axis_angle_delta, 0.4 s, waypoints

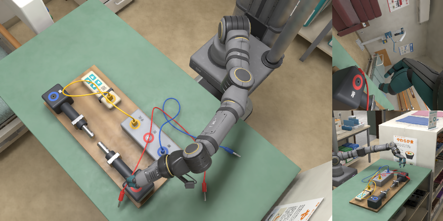R 699 137 157, 23 -49 -84, 91 -19 37, 10, tips 12 23 104, 13 55 105, 5 37 62. Base. Camera 739 295 996, -29 -27 -92, -70 71 1

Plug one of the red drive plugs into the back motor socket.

position: -0.4 -1.0 0.1; rotation: 0.73 -0.31 -0.60 28.2; gripper: 1.0; thumb: 0.0 0.0 0.0; index: 0.0 0.1 0.0
base: 0.0 0.0 0.0
